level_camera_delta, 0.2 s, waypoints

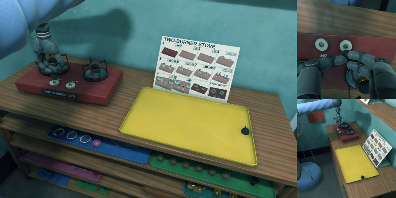R -458 540 894, 0 100 -1, -98 0 20, 4, tips 0 -15 159, 15 12 160, -15 12 160. Base. Camera 677, 3 61 79, 100 -5 0

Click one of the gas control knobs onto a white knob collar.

R500501494500500499496t500510494i500493496m500493496 B500500500
